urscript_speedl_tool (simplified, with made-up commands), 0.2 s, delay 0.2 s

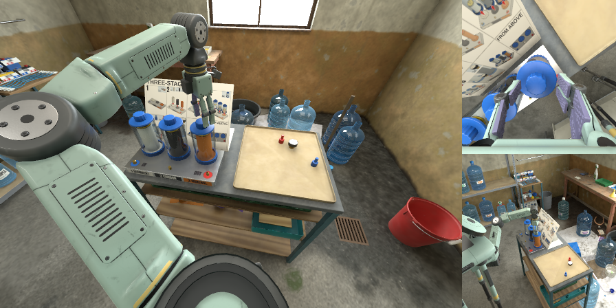R -100 320 510, 1 100 2, 64 1 -77, 66. Camera 557, 0 70 71, 100 0 0

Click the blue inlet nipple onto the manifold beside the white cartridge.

speedl(in_tool([0.150, 0.176, 0.035, 0.11, 0.36, -0.16]), a=5)
rq_move(116)
